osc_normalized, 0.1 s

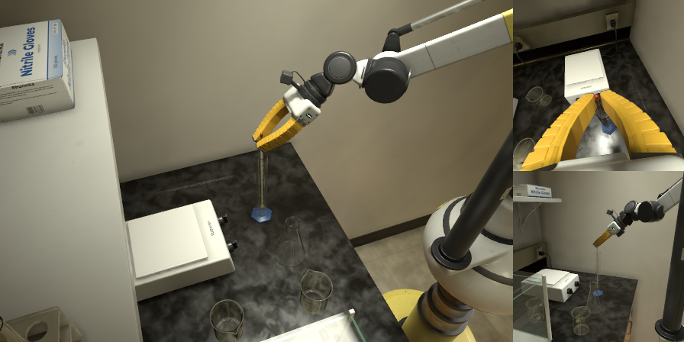R 328 550 1192, 3 73 -68, 100 -4 0, 7. Camera -352 789 1860, 65 -22 -73, -33 -94 0

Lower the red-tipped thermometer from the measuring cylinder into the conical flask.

[0.005, 0.001, 0.130, 0.000, 0.000, 0.000, 0.96]
